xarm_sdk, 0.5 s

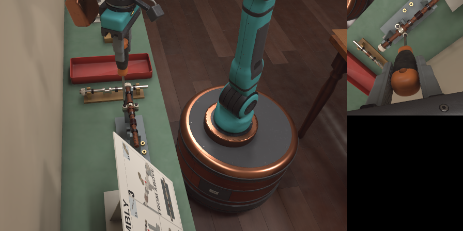R 629 213 1184, 0 0 -100, 61 79 1, 31. Camera 783 827 1684, -29 -59 -75, -93 36 8
arm.set_servo_cartesian([629.3, 212.6, 1184.4, 179.7, 0.0, 142.4])
arm.set_gripper_position(242)

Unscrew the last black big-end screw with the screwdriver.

arm.set_servo_cartesian([629.9, 213.8, 1179.3, 179.9, 0.1, 111.0])
arm.set_gripper_position(2)
